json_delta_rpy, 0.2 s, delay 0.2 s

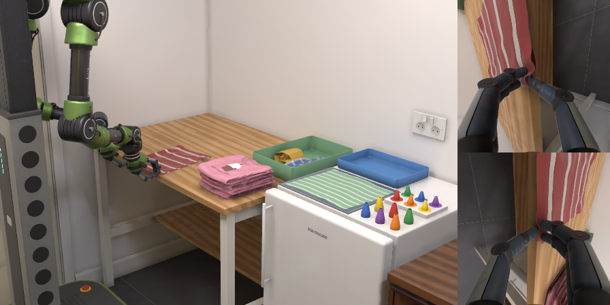R 397 -77 1, 74 17 -66, 64 15 76, 3, tips 0 -2 146, 12 18 147, -12 18 147. L 391 101 0, 74 -17 -65, -63 15 -76, 1, tips 0 -5 142, 12 -18 147, -12 -29 146. Base. Camera -856 -2229 956, 57 75 -33, 80 -61 0

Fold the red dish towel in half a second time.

{"right": {"position": {"x": 0.2, "y": 0.1, "z": 0.5}, "rotation": {"roll": 0.1, "pitch": -0.2, "yaw": 0.0}, "grip": 0.00, "thumb": {"thumb_x": 0.0, "thumb_y": 14.0, "thumb_z": -8.3}, "index": {"index_x": 0.0, "index_y": -7.8, "index_z": -4.8}, "middle": {"middle_x": 0.0, "middle_y": -8.9, "middle_z": -4.7}}, "left": {"grip": 0.00, "thumb": {"thumb_x": 0.0, "thumb_y": -1.5, "thumb_z": -1.1}, "index": {"index_x": 0.0, "index_y": 1.9, "index_z": -0.9}, "middle": {"middle_x": 0.0, "middle_y": 1.4, "middle_z": -0.2}}}
